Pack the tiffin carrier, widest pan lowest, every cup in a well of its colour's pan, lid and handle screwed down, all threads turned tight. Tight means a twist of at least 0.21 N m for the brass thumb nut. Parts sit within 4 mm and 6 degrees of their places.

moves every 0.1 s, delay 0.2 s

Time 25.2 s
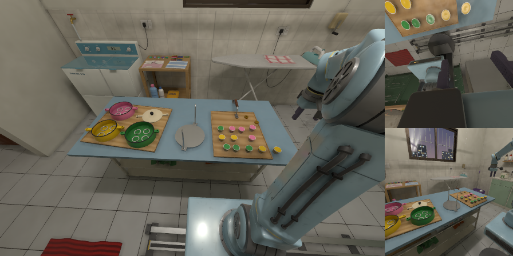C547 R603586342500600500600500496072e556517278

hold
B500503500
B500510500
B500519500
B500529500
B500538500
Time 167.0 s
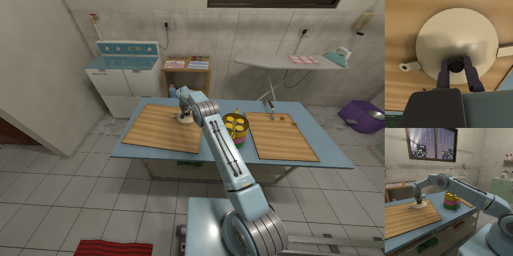C548 R484658427497598517599501510025e514583345

R526458484500483500500
R535465479500483500500
R539473477500483500500
R542477474499483500500
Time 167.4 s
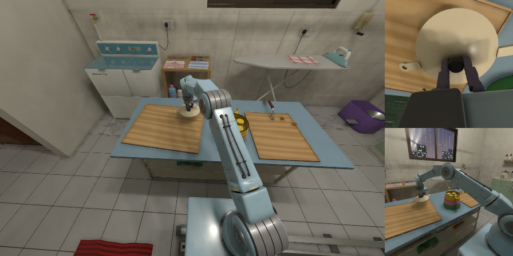C547 R491638423494598517595501532025e522566340

R542480473499484500500
R542481472500484500500
R543482471500483500500
R543483470500483500500
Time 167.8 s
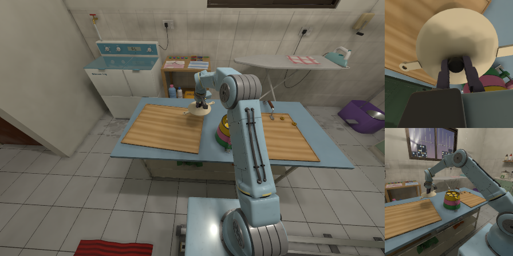C547 R509628412489598514584501555025e537549332

R542484470499483500500
R542484469499483500500
R541485469500483500500
R542486468500483500500
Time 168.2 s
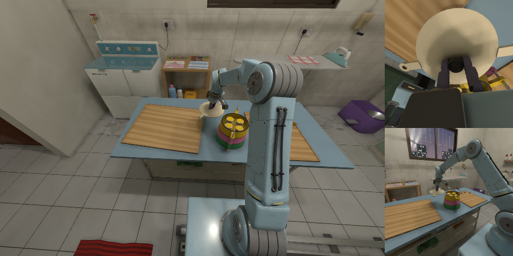C547 R528621399486598511567501574025e552538321

R541486469500483500500
R541487469499484500500
R537490471499485500500
R527496480500489500500
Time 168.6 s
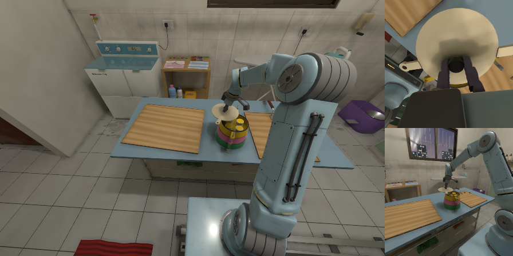C547 R546615386484598508546501589025e563530308

R516500488500493501500
R507502495
R502502499
R500502500
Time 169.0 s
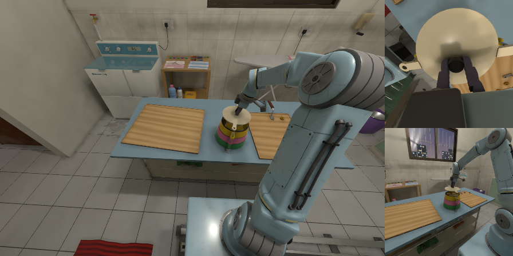C547 R558612377482598505530501595025e568527301

hold
hold
hold
hold
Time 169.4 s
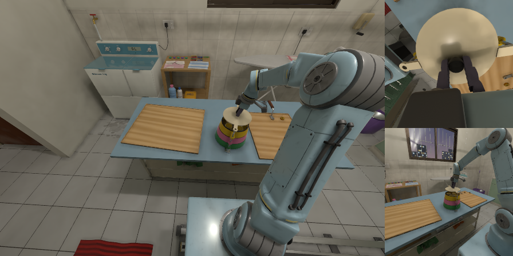C547 R559613376482598504530501596025e569527301

R500503500500500499500
R500507500
R500509501
R500509501
R500512500
R500515499
